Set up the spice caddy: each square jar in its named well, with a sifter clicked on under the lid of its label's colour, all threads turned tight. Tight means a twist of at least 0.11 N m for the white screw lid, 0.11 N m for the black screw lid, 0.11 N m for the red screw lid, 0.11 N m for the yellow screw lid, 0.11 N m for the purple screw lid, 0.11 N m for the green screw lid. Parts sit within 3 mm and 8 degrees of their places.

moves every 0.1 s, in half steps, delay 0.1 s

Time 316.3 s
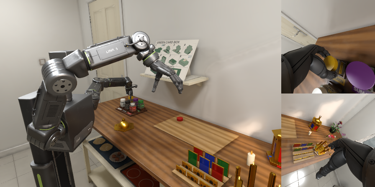C517 R523548418500600500598500478081t513490603i518589604m503590605r489590602l476588586e432527397 L473635672499600499504499400053t513494605i520428605m506428605r492467552l482467547e417582599

L494498497500478500500l500500501
Lr500500502l500500501
L497498497l500500501
hold
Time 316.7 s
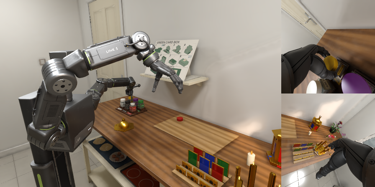C517 R523548418500600500598500478081t513490603i518589604m503590605r489590602l476588586e432527396 L472635672499600499527500404053t513494605i520428605m506428605r492467554l482468549e422583599

L500498497500504500500t500494500i499506500m500506500l500499501
L499498499500508500500t500489500i499512500m500511500
L499498499500524500500t500488500i500512500m500512500
L499498499501548499500t500496500i500506500m500501500
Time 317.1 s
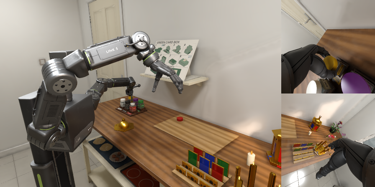C517 R523548418500600500598500478081t513490603i518589604m503590605r489590602l476588586e432527396 L473635672499600499526500403044t513489605i520433605m506433606r492467555l482467550e421583599

L497498497499576499500i500500499m499501499
L497498497499606499500t500490498i499502499m499503498r500499498l500500498
L497498497499626499500t500487498i499504499m500506498r500500497
L496498498501636499500t500489498i499506499l501500498
